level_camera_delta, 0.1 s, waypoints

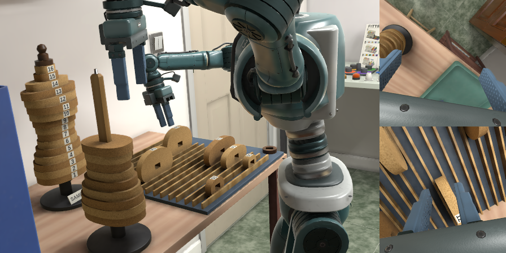R -115 474 1528, 22 97 -11, 66 -23 -72, 33. L -119 186 846, 0 100 0, -16 0 -99, 110. Base. Camera 654, -2 31 95, 100 8 0

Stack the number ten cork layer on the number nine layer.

R504501567528482496500 L500500500 B500500500
